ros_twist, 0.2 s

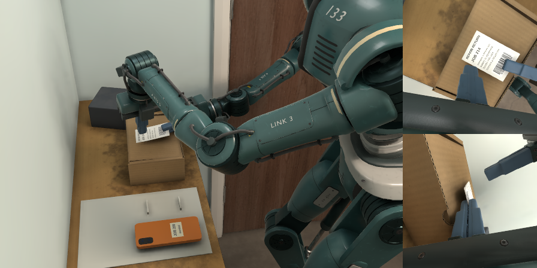R 467 -135 849, 91 37 -19, 19 4 98, 0. L 523 -82 887, 11 -23 -97, -89 -46 1, 0. Base. Camera 322 872 1571, 4 -81 -59, -100 -5 0

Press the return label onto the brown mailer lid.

right_twist: {linear: {x: 0.000, y: 0.000, z: 0.000}, angular: {x: 0.00, y: 0.00, z: 0.00}}
right_gripper: {position: 0.000}
left_twist: {linear: {x: 0.022, y: -0.107, z: -0.106}, angular: {x: 0.00, y: 0.00, z: 0.00}}
left_gripper: {position: 0.000}
cmd_vel: {linear: {x: 0.000, y: 0.000}, angular: {z: 0.00}}
